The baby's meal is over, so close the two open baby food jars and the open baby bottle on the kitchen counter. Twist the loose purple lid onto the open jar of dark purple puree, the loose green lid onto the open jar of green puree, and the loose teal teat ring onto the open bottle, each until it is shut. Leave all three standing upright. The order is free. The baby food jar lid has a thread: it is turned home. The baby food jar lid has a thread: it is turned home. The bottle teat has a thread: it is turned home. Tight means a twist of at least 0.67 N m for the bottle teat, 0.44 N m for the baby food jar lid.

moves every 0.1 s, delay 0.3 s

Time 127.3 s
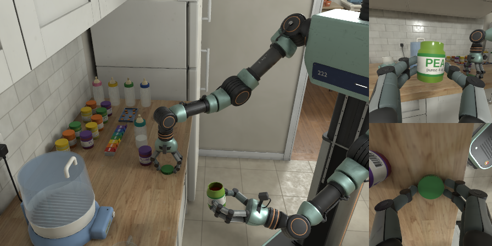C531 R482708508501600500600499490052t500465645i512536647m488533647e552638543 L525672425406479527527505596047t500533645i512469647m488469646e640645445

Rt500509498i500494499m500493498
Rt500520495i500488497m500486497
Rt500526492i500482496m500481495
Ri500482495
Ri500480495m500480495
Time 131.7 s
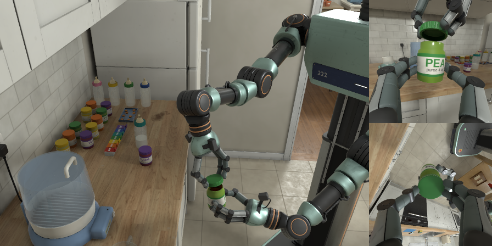C531 R520655428525595482577491563045t500469645i512532646m488530646e559608497 L525673425406479527527505596047t500533645i512469647m488469646e640645445

R504501501
R505499500
R505498500
R506499500
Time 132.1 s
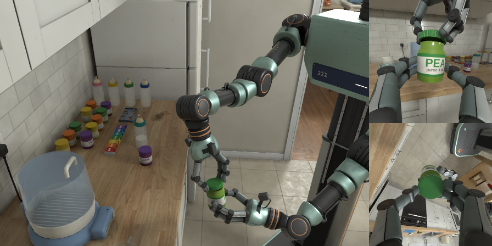C531 R520658428526595482576491564045t500469645i512532646m488530646e559607497 L525672425406479527527505596047t500533645i512469647m488469646e640646445

R505499500501500503500
R505500500503501506500
R505500500504501508500
R505500500504500508500
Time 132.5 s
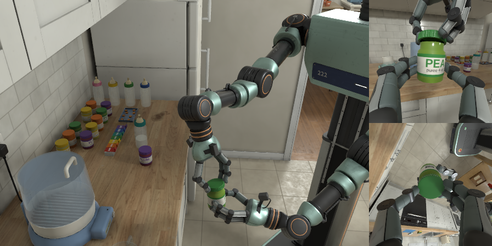C531 R521658427526595482577491564045t500469645i512532646m488530646e560608497 L525672425406479527527505596047t500533645i512469647m488469646e640646445

R503500500504500508500
R502500501504500507500
R501500502
R500500502501500502500
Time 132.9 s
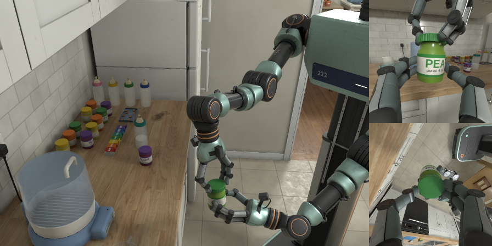C531 R522658427516598487578496563044t500469645i512532646m488530646e564611495 L525672425406479527527505596047t500533645i512469647m488469646e640646445

R500500503
hold
hold
hold
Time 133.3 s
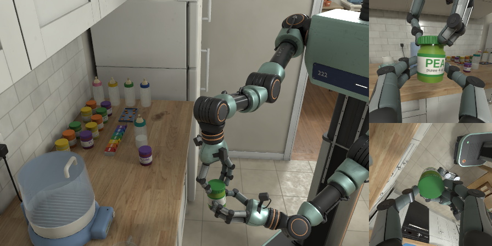C531 R522659427509599491578499563044t500469645i512532646m488530646e566612494 L525673425406479527527505596047t500533645i512469647m488469646e640645445

R502501501
R502503501500502500500
R501502501500508499500
R501500502501516498500
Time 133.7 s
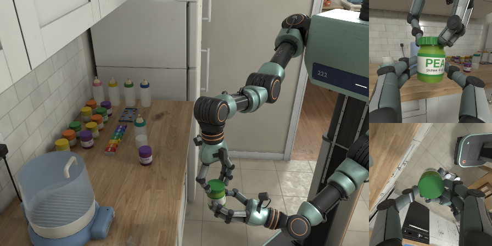C531 R522659427509599491578499563044t500469645i512532646m488530646e566612494 L525672425406479527527505596047t500533645i512469647m488469646e640645445

R501499502503531497500
R501500502504545496500
R501500502505553495500
R501500502505555494500
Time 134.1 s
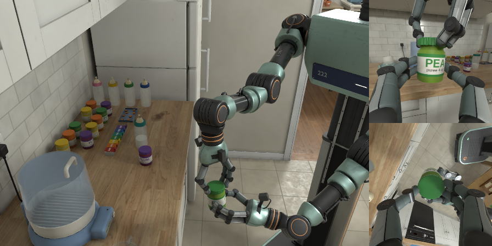C531 R522660427509599490585497553044t500469645i512532646m488530646e566612494 L525673425406479527527505596047t500533645i512469647m488469646e640645445

R500500502505557494500
R501500502505558494500
R501500503506558494500
R502500503506558494500
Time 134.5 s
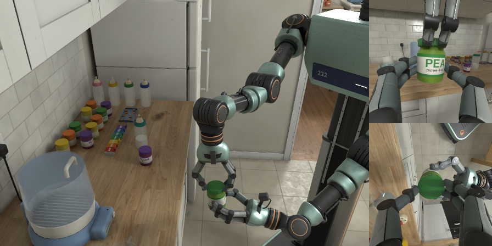C531 R521660427509599491598489485044t500469645i512532646m488529646e566612494 L525673425406479527527505596047t500533645i512469647m488469646e640645445

R502499503505558495500
R502500503505558495500
R502499502505558494500
R502499502505557494500
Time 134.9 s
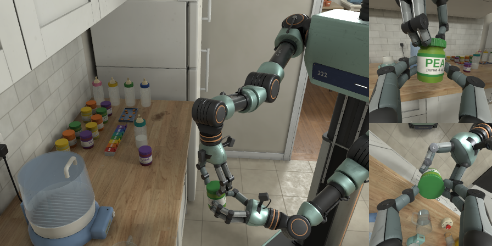C531 R521660427509599491545488412044t500469645i512532646m488529646e566612495 L525673425406479527527505596047t500533645i512469647m488469646e640645445

R503499502505558494500
R503500502505558495500
R503499501505557495500
R503499501505557495500
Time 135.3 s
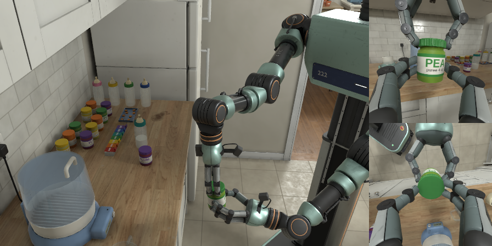C531 R521660428510599491475493403044t500469645i512532646m488529646e566613495 L525672425406479527527505596047t500533645i512469647m488469646e640645445

R502499501505558494500
R502499501505559494500
R502499501505557495500
R502499500506558495500
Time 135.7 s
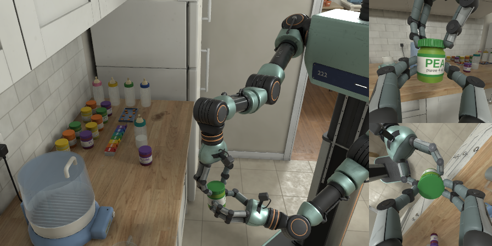C531 R522660428509599491412504452044t500469645i512532646m488529646e566614495 L525672425406479527527505596047t500533645i512469647m488469646e640645445

R502499500506558495500
R501499500505556495500
R501499501504551496500
R500499501504542496500 Li500522493m500521494
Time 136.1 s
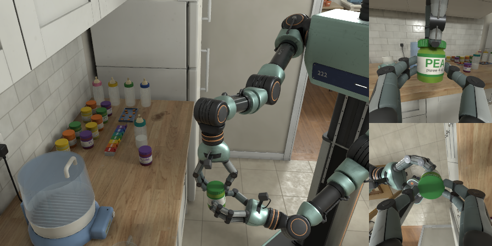C531 R522660428510599491411513543044t500469645i512532646m488530646e566613495 L525672425406479527527505596047t500533645i512469647m488469646e640645445

R501499502502526497500
R501499502501511499500
hold
hold
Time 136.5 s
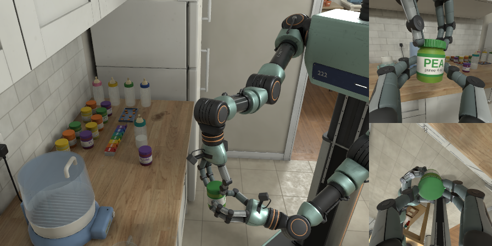C531 R522660427510599491456513589044t500469645i512531646m488531647e566613495 L525672425406479528528505596046t500532645i512468647m488468647e639645444

Lt500483496i500517496m500517496
Lt500494499i500506499m500506499
Lt500501500i500499500m500499500
Lt500502500i500498500m500498500
Lt500502500i500497500m500496500
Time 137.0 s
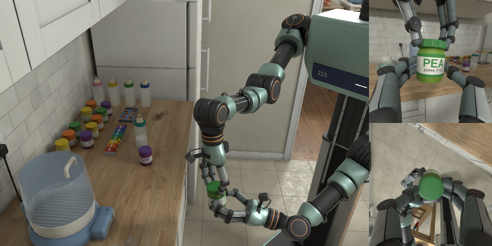C531 R522660427510599491459512590044t500469645i512531646m488530647e566613495 L525672425406479529528505596047t500532645i512468647m488468647e639645444

L502498501t500503500i500496500m500496500
Lt500512500i500488499m500489499
Lt500522500i500482499m500483499
Lt500516500
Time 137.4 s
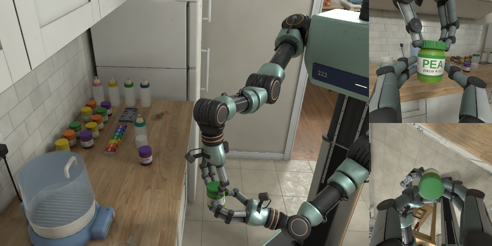C531 R522661427510599491460512591044t500469645i512531646m488530647e566613495 L525672425406479528527506596052t500535645i512466647m488466647e640645445

Lt500508500m500491500
Lt500501500i500497500
hold
hold
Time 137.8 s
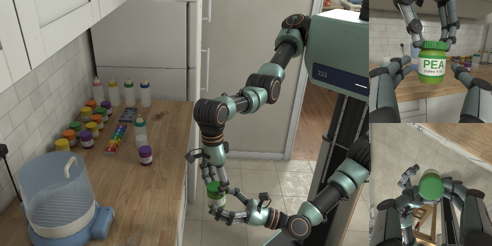C531 R522661427510599491461512591044t500469645i512531646m488530647e566613495 L525672425406479527527505596085t500553645i512451647m488451646e640646445

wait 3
L503498501
L507500499
R501498503 L513502496
R500499508499496502500 L525504493
R498501516497491503500 L533505492
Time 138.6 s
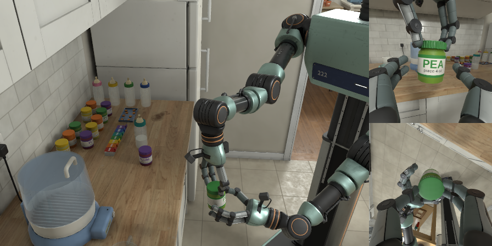C531 R522661427510599491461512591044t500469645i512531646m488530647e566613495 L525672425406479527527505596089t500554645i512448647m488447647e640646445

R496503529496483505500 L530505494
R492505541495475507500 L521501497
R489507553495467510500 L510499500
R486509559495462512500
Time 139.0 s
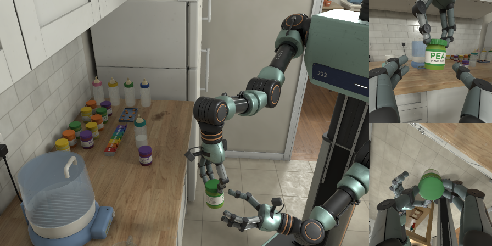C531 R521661431508599489453513587044t500469645i512531646m488530647e567617496 L535675422406479527527505596089t500554645i512448647m488447647e648651447

R486510563496457514500
R486509561498456514500
R487509562501453515500
R487508560503452515500
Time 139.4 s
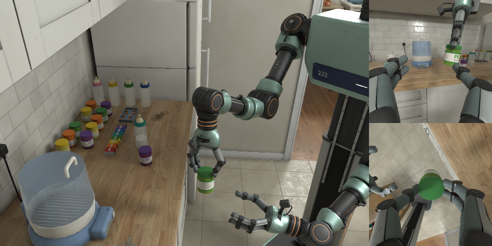C531 R516665453499599483416509553044t500469645i512531646m488530647e571636510 L539675421406479527527505596089t500554645i512448647m488447647e652653448

R487509561505449516500
R486509561507448516500
R486509560509448515500 L501499501
R486510560511447513500
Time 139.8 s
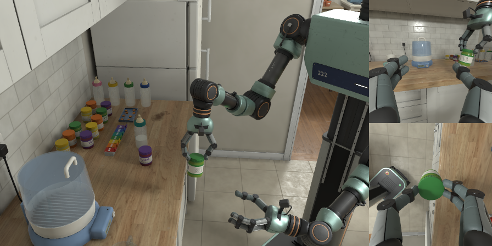C531 R510669478490598481402488488044t500469645i512531646m488530647e570648531 L539675421406479527527505596089t500554645i512448647m488447647e652653448

R487509560513447512500
R487509559513448511500
R487509560514447509500
R487509561515447507500
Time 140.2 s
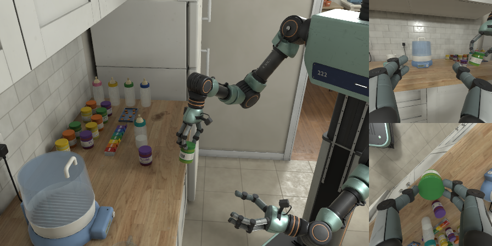C531 R503674504484597484442478422044t500469645i512531646m488530647e566650560 L539675421406479527527505596089t500554645i512448647m488447647e652653447

R486509561515449506500
R486508560514452504500
R486508561513453501500
R487508560512455499500
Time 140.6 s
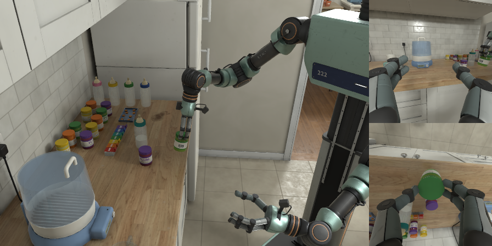C531 R497678529482598491515493401044t500469645i512531646m488530647e562639588 L539675421406479527527506596089t500554645i512448647m488447647e652653447

R486508560510459498500
R486508561509462497500
R486508561507466495500
R487508558505471494500
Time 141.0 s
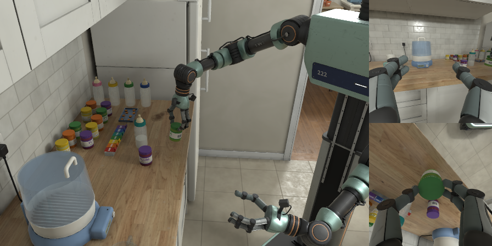C531 R490683557486599497577509437044t500469645i512531646m488530647e559615610 L539675421406479527527506596089t500554645i512448647m488447647e652653447

R487509556503476494500
R489509548501482494500
R494510534500488495500
R497510522501493497500
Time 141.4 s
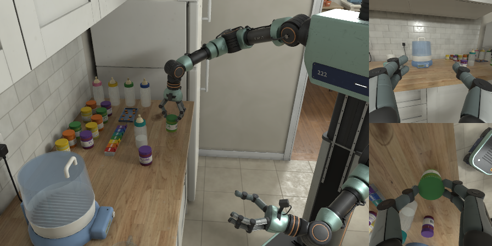C531 R484687580494600500596506472044t500469645i512531646m488530647e557607613 L539675421406479527527505596089t500554645i512448647m488447647e652653447

R500509510501496499500
R502508503
R502506500
R502503500
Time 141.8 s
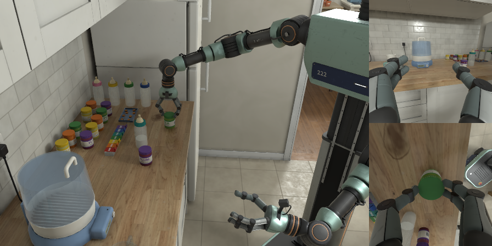C531 R481692593500600500599500487044t500469645i512531646m488530647e556612609 L538675421406479527527506596089t500554645i512448647m488447647e652653447

hold
hold
Ri500483496m500480494
hold
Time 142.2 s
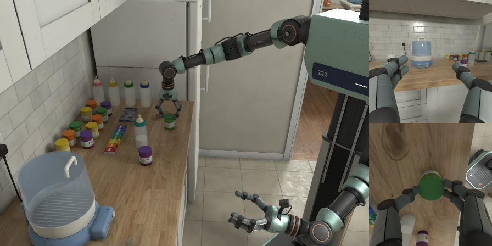C531 R481694593500600500599500488044t500469645i512531646m488530647e556615608 L539675421406479527527505596089t500554645i512448647m488447647e652653447

R502501500t500519495i500486497m500484496
Rt500507498i500495499m500494499
Rt500499500i500501500m500501500
Rt500498500i500502500m500502500
Rt500497500i500503500m500503500
Rt500497500i500504500m500504500
Rt500489500i500511500m500511500
Rt500482500i500518500m500518500
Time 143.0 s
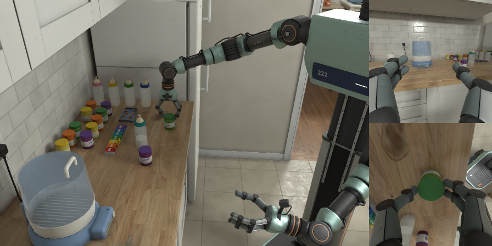C531 R481694593500600500599500488049t500467645i512533646m488533646e556615607 L539675421406479527527505596089t500554645i512448647m488447647e652653447

Rt500484500m500516500
Rt500490500i500509500
hold
hold
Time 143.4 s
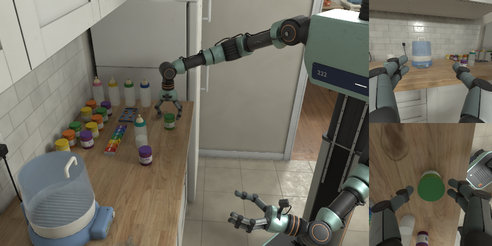C531 R481695593500600500599500488076t500453645i512546646m488546647e557615607 L539675421406479527527505596089t500554645i512448647m488447647e652653447

Ri500501500
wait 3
R502496500
R502488500
R501478500
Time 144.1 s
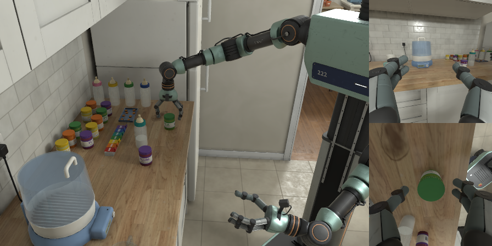C531 R481695593500600500599500488088t500447645i512552646m488552647e557615607 L539675421406479527527505596089t500554645i512448647m488447647e652653447

R502475500500502500500
R503478500500505500500
R502484500500506500500
R502490500500505500500
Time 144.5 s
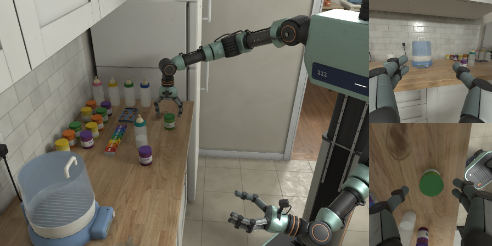C531 R480689593500600500599500487088t500447645i512552646m488552647e556612610 L539675421406479527527505596089t500554645i512448647m488447647e652653447

R502495500
R502497500500501500500
R502498500
hold
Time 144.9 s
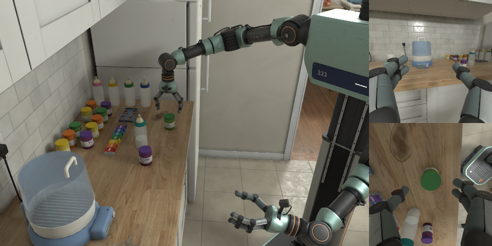C531 R481684593500600500598500480088t500447645i512552646m488552647e555605612 L539675421406479527527505596089t500554645i512448647m488447647e652653447

hold
hold
hold
R503498498
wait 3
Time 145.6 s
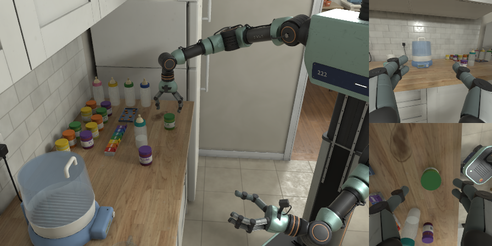C531 R481684593500600500598500480088t500447645i512552646m488552647e555605612 L539675421406479527527505596089t500554645i512448647m488447647e652653447

hold
hold
hold
hold
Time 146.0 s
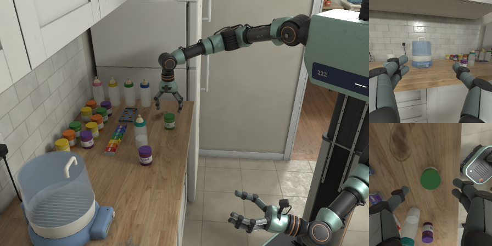C531 R481683592500600500598500480088t500447645i512552646m488552647e555604612 L539675421406479527527505596089t500554645i512448647m488447647e652653447

hold
hold
hold
hold
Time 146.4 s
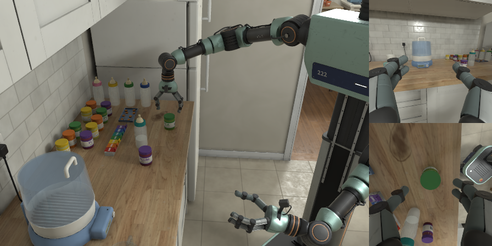C531 R481683592500600500598500480088t500447645i512552646m488552647e555604612 L539675421406479527527505596089t500554645i512448647m488447647e652653447

hold
